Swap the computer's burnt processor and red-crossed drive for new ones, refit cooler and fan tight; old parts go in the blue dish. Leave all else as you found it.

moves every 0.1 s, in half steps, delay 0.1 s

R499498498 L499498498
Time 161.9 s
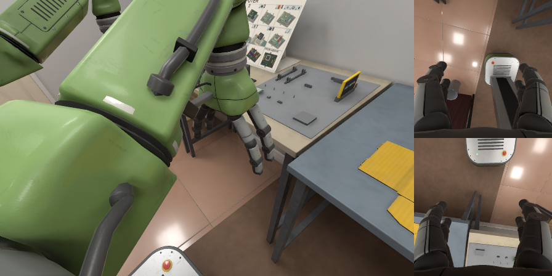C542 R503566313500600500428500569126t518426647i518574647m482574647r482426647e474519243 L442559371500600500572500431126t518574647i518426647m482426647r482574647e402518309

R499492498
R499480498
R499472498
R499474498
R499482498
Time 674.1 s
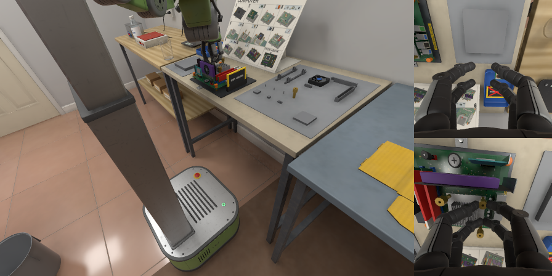C542 R496583472500600500444500583010t518487645i518513645m482505644r482494644e492528395 L476563526500600500443500582028t518522646i518478647m482477647r482522646e444518458

R502498490500548500500t500500499i500500499m500499500r500500499
R497498499500486500500t500499500i500501500m500501500r500499500
R495498509500426500500t500499500i500501500m500501500r500499500
R493498512500390500500i500499500m500500499r500501500
R488500512500380500500i500499499r500500499
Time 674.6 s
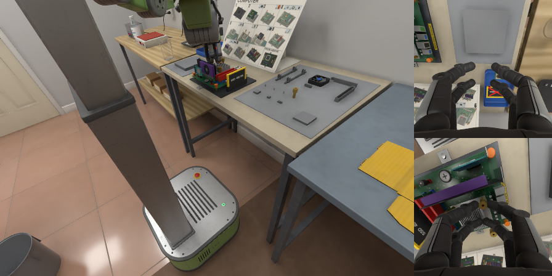C542 R496583471500600500460500592014t518485645i518515646m482507645r482492645e492529394 L476563526500600500443500582028t518522646i518478647m482477647r482522646e444518458

R488498508500406500500t500502500i500495499m500496499r500503499
R495498503500454500500t500507498i500488496m500489496r500510496
R502498495500514500500t500512495i500482492m500484492r500516492
R510498489500574500500i500484493r500515493
R512498483500610500500t500511496i500483493m500485493r500516493
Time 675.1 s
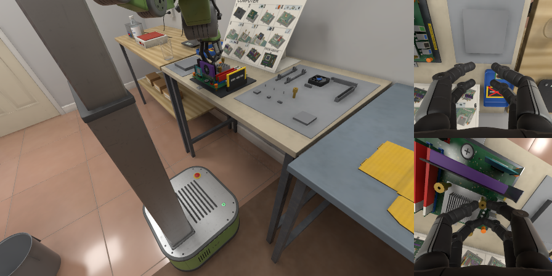C542 R495583473500600500417500555010t519487645i518513645m482505644r482493644e491527396 L476563526500600500443500582028t518522646i518478647m482477647r482522646e444518458

R509498481502620499500t500511496m500485493
R506498484502594499500t500505498i500491497m500492497r500508497
R502498490500546500500t500500499i500500499m500500499r500500499
R499498498500484500500t500499500i500501500r500499500
R495500509500426500500t500498499i500501499m500501499r500498499
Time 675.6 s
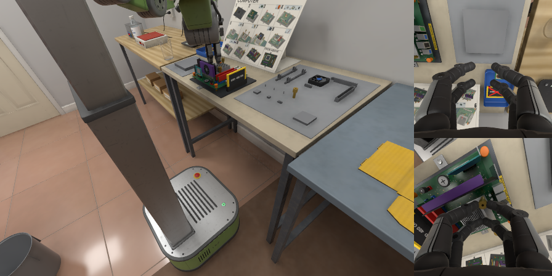C542 R497583470500600500483500599011t518486645i518514646m482506645r482493645e492530393 L476563526500600500443500582028t518522646i518478647m482477647r482522646e444518458

R491498513500392500500t500500499i500499500m500499500r500500499
R488498512500380500500t500500499i500499500m500499500
R490498507500406500500t500501500i500497499r500501500
R495498503500454500500t500505499i500490497m500493497r500508498
R502498495500514500500t500510497i500483493m500486493r500515494
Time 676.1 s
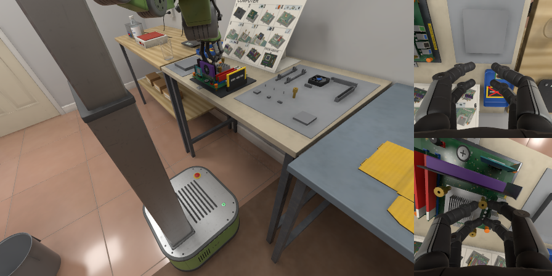C542 R495583473500600500416500554014t518485645i518515646m482506645r482492644e491527396 L476563526500600500443500582028t518522646i518478647m482477647r482522646e444518458

R508498489500572500500t500510497m500486493r500515493
R512498483500608500500t500511496i500484493m500485493r500515493
R510498480500620500500i500483493
R506498484500594500500t500505498i500491497m500492497r500508497
R502498490500546500500t500499500i500499500m500500499r500501500
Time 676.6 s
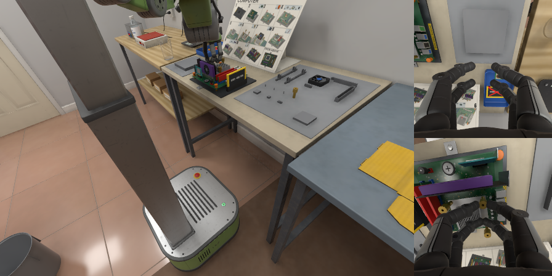C542 R497583471500600500463500593010t518488645i518513645m482505645r482494644e492529394 L476563526500600500443500582028t518522646i518478647m482477647r482522646e444518458

R497498499500486500500t500499500i500501500m500501500r500499500
R495500509500428500500t500498500m500502500r500498500
R493500512502392499500t500500499i500499499m500499499r500500499
R488498512502380499500t500500499i500499499m500499499
R488498508500406500500t500502500i500495498m500497499r500503499
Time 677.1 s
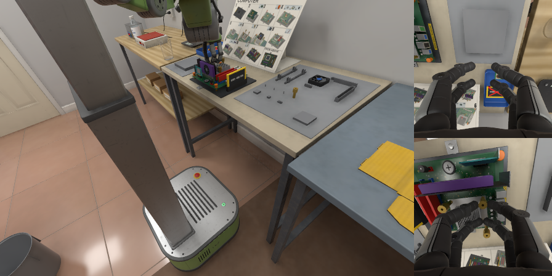C542 R496583472500600500442500581014t518485645i518515646m482507645r482492645e492528395 L476563526500600500443500582028t518522646i518478647m482477647r482522646e444518458

R495496503500454500500t500507498i500487495m500490496r500510496
R498498496t500511496i500482493m500484493r500516493
hold
Rt500510496i500483493
Rr500515493
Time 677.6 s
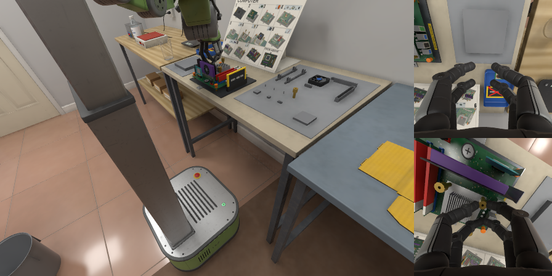C542 R495583473500600500413500550010t518487645i518513645m482505644r482494644e491527396 L476563526500600500443500582028t518522646i518478647m482477647r482522646e444518458

hold
R504498494500526500500
R508498489500572500500
R510498484500606500500
R509498481500618500500
R506498484500594500500t500505498i500491497m500492497r500508497
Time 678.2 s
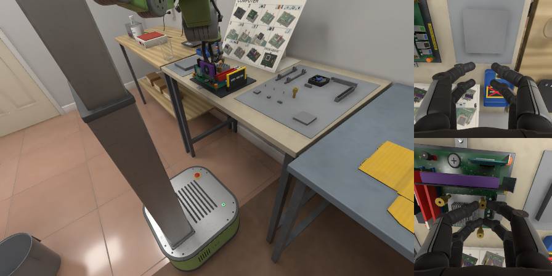C542 R496583472500600500444500583010t518487645i518513645m482505645r482494644e492528395 L476563526500600500443500582028t518522646i518478647m482477647r482522646e444518458

R502498490500548500500t500499500i500499500m500499500r500501500
R497498499500486500500i500501500m500501500r500499500
R495500509500426500500t500499500i500501500m500501500r500499500
R493500512500390500500i500499499m500500499r500500499
R488498512500380500500i500499499
